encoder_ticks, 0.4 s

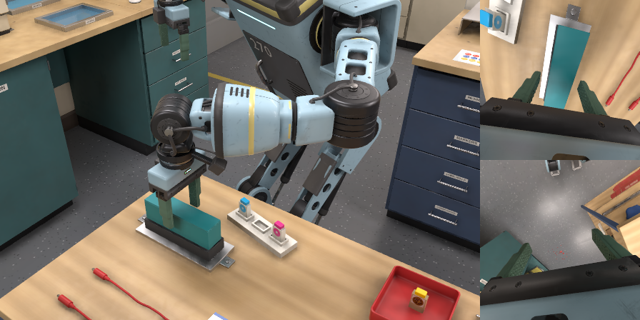R joints 131 37 -80 130 -70 97 -85, 343 -125 211, 0 0 -100, 0 100 0, 110. L joints 115 51 -87 86 88 -90 -33, 567 340 80, 0 0 -100, 93 37 0, 69. Torso joints 390. Camera 875 1045 724, -44 -70 -57, -85 53 0
3542,2471,1142,3526,1251,3152,1080,110,3355,2629,1053,3030,3050,1022,1674,69,390

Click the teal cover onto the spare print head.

3534,2472,1136,3528,1243,3147,1079,110,3421,2635,1088,3067,3094,932,1708,69,394
